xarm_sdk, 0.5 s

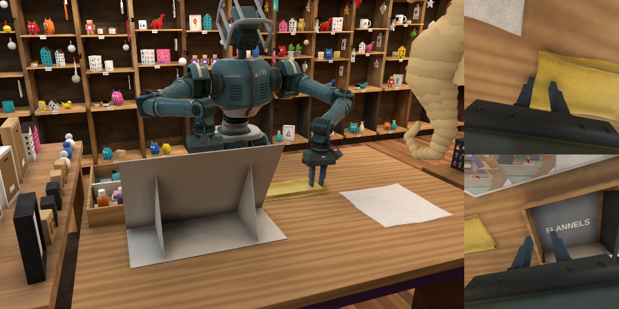R 535 -303 110, -1 1 -100, -1 -100 -1, 35. L 546 105 16, 0 -4 -100, -1 -100 4, 29. Base. Camera 1633 -565 560, -90 29 -33, 31 95 -1
right.set_servo_cartesian([534.9, -303.0, 109.5, -179.6, 0.6, -0.5])
right.set_gripper_position(273)
left.set_servo_cartesian([546.2, 104.8, 15.9, 177.8, 0.1, -0.6])
left.set_gripper_position(226)
base.move(0.0, 0.0, 0.0)

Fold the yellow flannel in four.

right.set_servo_cartesian([534.8, -303.0, 109.5, -179.6, 0.6, -0.5])
left.set_servo_cartesian([546.3, 104.8, 11.4, 177.9, 0.1, -0.6])
